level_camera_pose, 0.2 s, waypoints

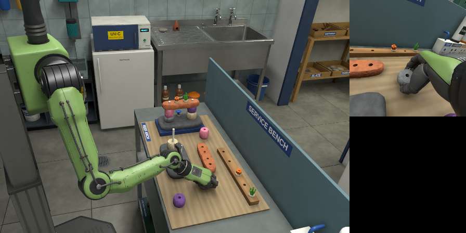R 163 872 855, 25 92 31, 93 -15 -32, 47, tips 15 14 125, 24 76 125, 6 76 125, -10 41 61. Base. Camera 1767, 2 54 84, 100 -4 0
R541718464525592531593485468047t500500500i500500500m500500500r500500500 B500500500

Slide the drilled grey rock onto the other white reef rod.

R539709465526592530592485464032t502531493i498485497m500485495r500501497
